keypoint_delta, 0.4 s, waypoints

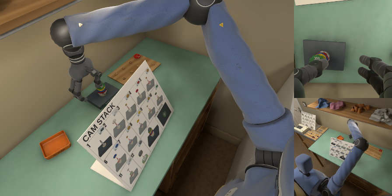R -292 620 599, 0 100 1, -59 0 -81, 71, tips 0 -46 176, 15 47 178, -15 47 178. Base. Camera 738, -3 75 66, 100 3 0

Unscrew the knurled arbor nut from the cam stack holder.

R525500526502501502498499494t500496501i500499500m500500500 B500500500
